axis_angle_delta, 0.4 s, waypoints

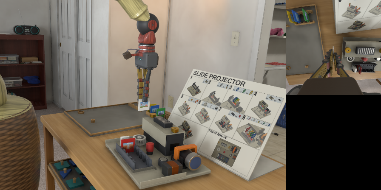R 578 -145 160, 1 1 -100, -20 -98 -1, 2. Base. Camera -126 -936 435, 64 73 -24, 76 -65 5

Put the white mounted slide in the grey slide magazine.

position: -11.4 -8.8 1.0; rotation: -0.14 0.30 -0.95 2.6; gripper: 0.0
base: 0.0 0.0 0.0
